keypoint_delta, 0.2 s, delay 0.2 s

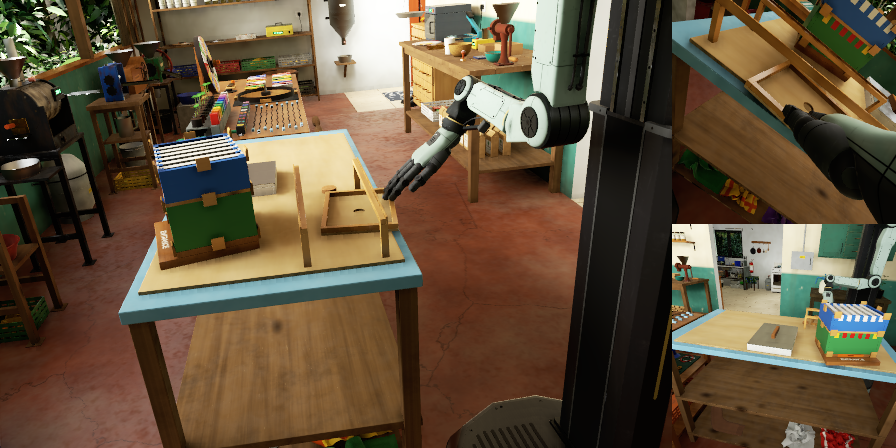R 214 511 1293, 12 99 1, -99 12 -11, 34, tips 68 124 89, 34 172 116, 6 184 122, -23 174 117. Base. Camera 1403, -3 40 91, 100 8 0

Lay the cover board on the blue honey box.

R494476500505499499496501498i500500500m500500500r500500499 B500500500
